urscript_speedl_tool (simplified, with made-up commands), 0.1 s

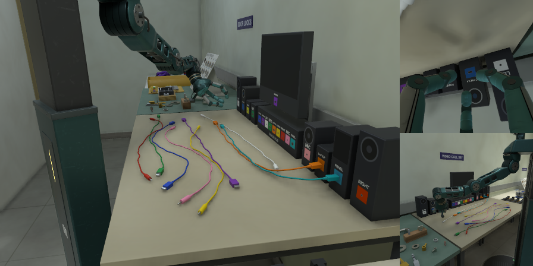R 101 283 1396, 81 59 -4, 44 -55 71, 38, tips 0 -27 153, 23 14 153, -23 14 153. Base. Camera 1210, -1 30 95, 100 3 0

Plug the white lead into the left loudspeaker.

speedl(in_tool([0.001, -0.024, -0.008, 0.27, -0.01, 0.64]), a=5)
rq_move(190)
set_thumb([0.000, 0.000, 0.000])
set_index([0.000, 0.000, 0.000])
set_middle([0.000, 0.000, 0.000])
set_base([0.000, 0.000, 0.00])
